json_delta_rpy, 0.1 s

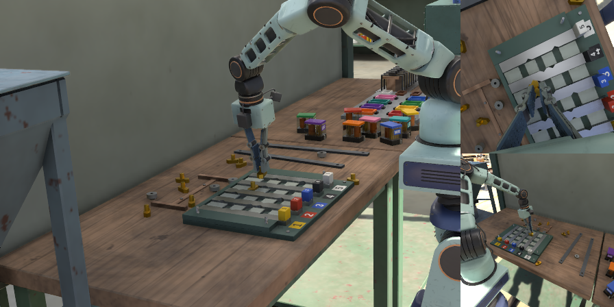R 510 46 974, 0 -19 -98, -99 15 -3, 12. Base. Camera -335 1634 1539, 49 -83 -28, -87 -49 -6

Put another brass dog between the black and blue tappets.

{"arm": {"position": {"x": -9.5, "y": 4.7, "z": -5.8}, "rotation": {"roll": -0.4, "pitch": -0.4, "yaw": -2.0}, "grip": 0.00}}
